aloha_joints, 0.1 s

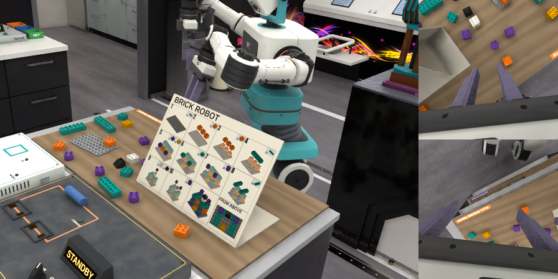R joints 119 35 -89 112 -61 97 -101, 355 -114 270, 0 0 -100, 0 100 0, 128. L joints 102 41 -84 133 -94 97 97, 385 140 188, 34 4 -94, 12 -99 0, 40. Torso joints 369. Base. Camera 590 1510 748, -19 -88 -44, -98 18 6
[1.779, 0.716, -1.472, 2.318, -1.645, 1.688, 1.702, 0.32, 2.077, 0.612, -1.551, 1.958, -1.067, 1.692, -1.759, 1.00, 0.369, 0.000, 0.000, 0.000]

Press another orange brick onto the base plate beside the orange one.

[1.779, 0.720, -1.471, 2.322, -1.644, 1.688, 1.702, 0.32, 2.078, 0.607, -1.551, 1.957, -1.066, 1.692, -1.756, 1.00, 0.369, 0.000, 0.000, 0.078]
